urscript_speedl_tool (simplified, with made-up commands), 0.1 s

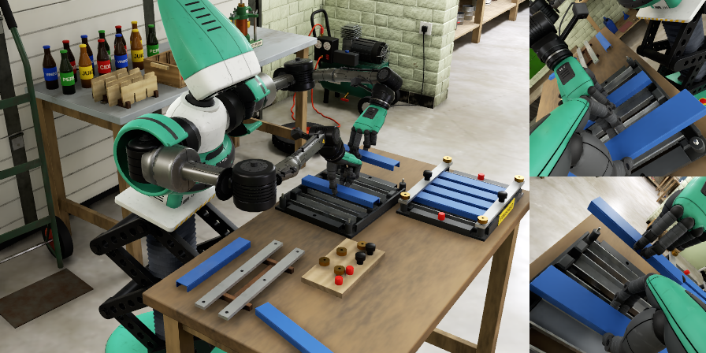R 204 882 1669, 1 100 -1, 63 0 78, 30, tips 15 24 124, 24 70 125, 6 69 125, -10 42 56, -22 42 51. L 276 830 1792, -1 100 1, 63 0 78, 30, tips 15 -24 124, 24 -69 125, 7 -69 125, -10 -42 56, -22 -41 51. Base. Camera 940, 0 45 89, 100 0 0

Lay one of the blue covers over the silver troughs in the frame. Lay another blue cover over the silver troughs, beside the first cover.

right: speedl(in_tool([0.005, 0.002, 0.026, 0.00, 0.00, 0.00]), a=5)
right: rq_move(215)
right: set_thumb([0.000, 0.000, 0.000])
right: set_index([0.000, 0.000, 0.000])
right: set_middle([0.000, 0.000, 0.000])
right: set_ring([0.000, 0.000, 0.000])
right: set_little([0.000, 0.000, 0.000])
left: speedl(in_tool([0.000, 0.000, 0.000, 0.00, 0.00, 0.00]), a=5)
left: rq_move(215)
left: set_thumb([0.000, 0.000, 0.000])
left: set_index([0.000, 0.000, 0.000])
left: set_middle([0.000, 0.000, 0.000])
left: set_ring([0.000, 0.000, 0.000])
left: set_little([0.000, 0.000, 0.000])
set_base([0.000, 0.000, 0.00])
